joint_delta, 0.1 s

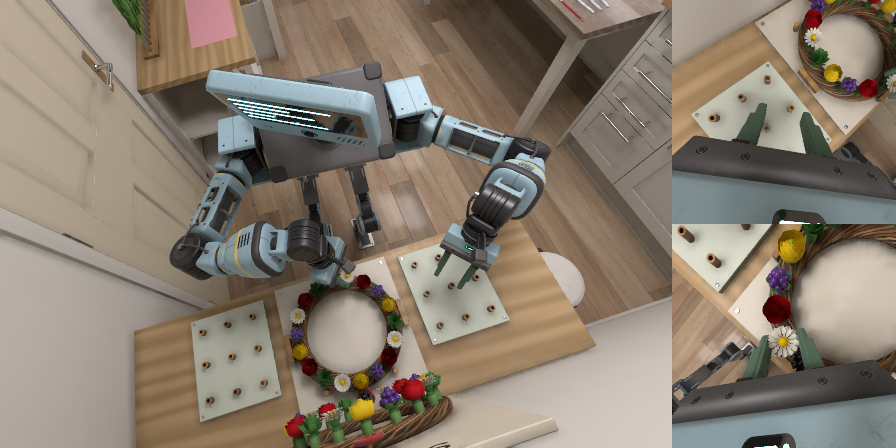R joints 130 28 -71 109 -89 86 21, 501 -28 81, 20 35 -91, 87 -49 0, 36. L joints 125 53 -59 106 -88 84 10, 571 212 132, 41 -41 -82, -70 -71 0, 48. Torso joints 253. Base. Camera 741 -23 910, -43 0 -90, 19 98 -10

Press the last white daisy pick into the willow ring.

R498500499500499500499465 L500500500500499500501500 B500500500
